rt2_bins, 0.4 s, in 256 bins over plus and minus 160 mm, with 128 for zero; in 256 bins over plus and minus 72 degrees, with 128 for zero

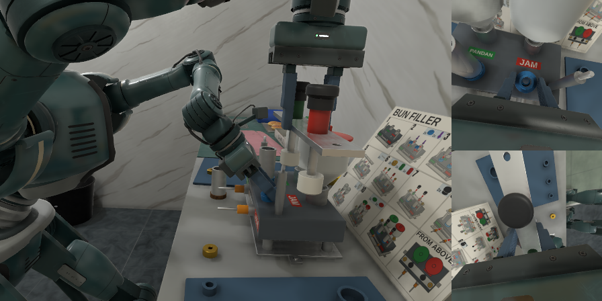R 510 -233 270, 0 -1 -100, -100 -1 0, 40. L 503 -67 103, 69 3 -72, 2 -100 -3, 43. Base. Camera 394 -633 330, 2 97 -26, 100 -1 5

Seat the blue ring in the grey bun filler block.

0 128 128 128 128 128 128 186 128 128 145 128 128 128 115 128 128 128
